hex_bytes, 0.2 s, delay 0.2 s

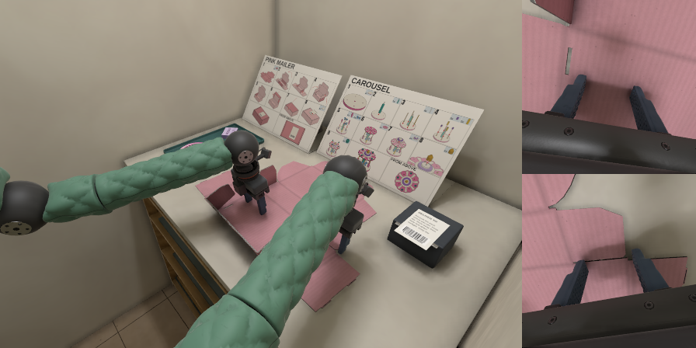R 160 566 494, -2 100 5, 68 5 -74, 60. L -32 573 643, 13 99 10, 61 0 -79, 60. Base. Camera 589, -2 58 81, 100 3 0

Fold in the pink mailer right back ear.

7FC8027F78087FE7FB7537FA8007F8800800800750800800800
